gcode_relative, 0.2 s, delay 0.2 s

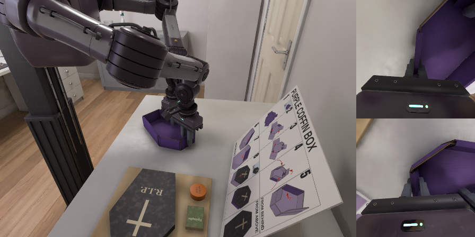R 433 -126 825, 0 0 -100, -64 77 0, 18. L 387 24 815, -1 -1 -100, -63 -78 1, 9. Base. Camera 388 -748 1320, 2 84 -54, 100 -3 -2

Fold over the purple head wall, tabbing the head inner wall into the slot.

T1 G91 G1 X0.2 Y-0.2 Z-0.2 A0.3 B0.2 C-0.1 S4.7
T2 G91 G1 X0.0 Y0.0 Z0.0 A0.0 B0.0 C0.0 S0.4
